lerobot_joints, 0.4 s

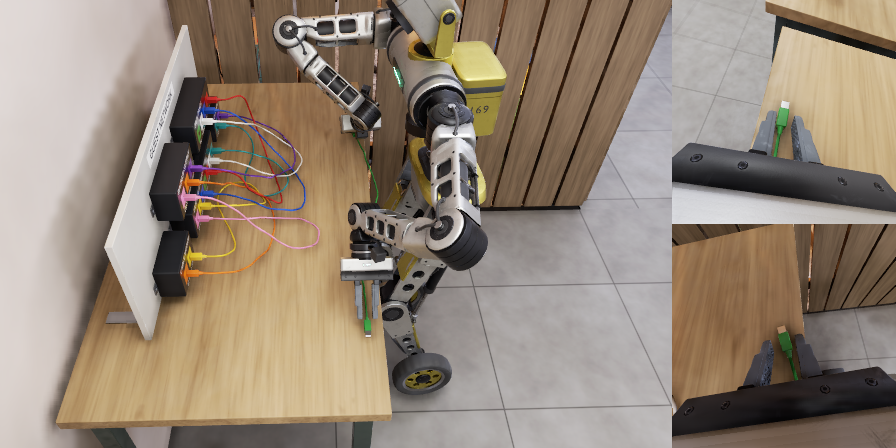R joints 91 7 -136 139 -94 93 42, 170 -225 35, 2 -71 -71, -100 -3 0, 30. L joints 88 80 -132 137 -146 102 -26, 245 439 34, 7 70 -71, 100 -9 0, 22. Torso joints 440. Base. Camera 403 1137 1039, -9 -69 -72, -99 13 0
{"right_j1.pos": 91.2, "right_j2.pos": 6.7, "right_j3.pos": -136.2, "right_j4.pos": 138.5, "right_j5.pos": -94.4, "right_j6.pos": 92.8, "right_j7.pos": 41.7, "right_grip.pos": 27, "left_j1.pos": 87.7, "left_j2.pos": 80.2, "left_j3.pos": -131.6, "left_j4.pos": 136.7, "left_j5.pos": -146.1, "left_j6.pos": 102.0, "left_j7.pos": -26.2, "left_grip.pos": 20, "t1.pos": 439.8, "forward.pos": 0.0, "left.pos": 0.0, "turn_left.pos": 0.0}

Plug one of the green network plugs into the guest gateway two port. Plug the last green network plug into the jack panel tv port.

{"right_j1.pos": 89.2, "right_j2.pos": 7.2, "right_j3.pos": -139.7, "right_j4.pos": 137.1, "right_j5.pos": -98.4, "right_j6.pos": 91.5, "right_j7.pos": 41.5, "right_grip.pos": 27, "left_j1.pos": 82.0, "left_j2.pos": 80.3, "left_j3.pos": -128.5, "left_j4.pos": 133.8, "left_j5.pos": -148.6, "left_j6.pos": 99.2, "left_j7.pos": -26.6, "left_grip.pos": 20, "t1.pos": 439.4, "forward.pos": 0.3, "left.pos": 0.0, "turn_left.pos": 0.0}
